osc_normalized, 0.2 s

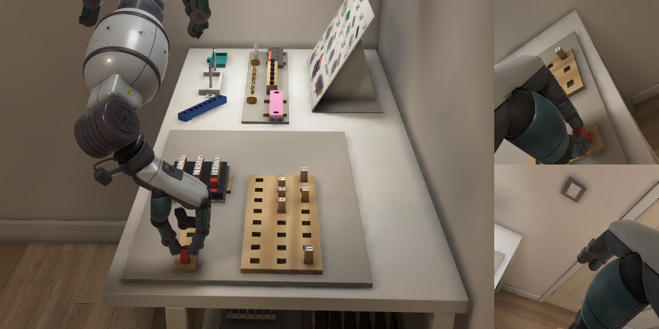R 669 -182 522, 0 0 -100, 100 0 0, 119, tips 21 -14 152, 30 130 154, 6 130 155. L 645 12 56, 1 1 -100, -97 -25 -1, 0, tips 21 -43 153, 24 -73 155, 9 -54 86. Camera 984 -1036 768, -19 87 -45, 98 21 -1

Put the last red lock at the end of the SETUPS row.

[0.000, 0.000, 0.000, 0.000, 0.000, 0.000, -1.00, 0.000, 0.000, 0.000, 0.000, 0.000, 0.000, 0.000, 0.000, 0.000, -0.029, 0.080, 0.126, 0.000, 0.000, 0.000, 1.00, 0.000, 0.000, 0.000, 0.000, 0.000, 0.000, 0.000, -0.001, -0.008]
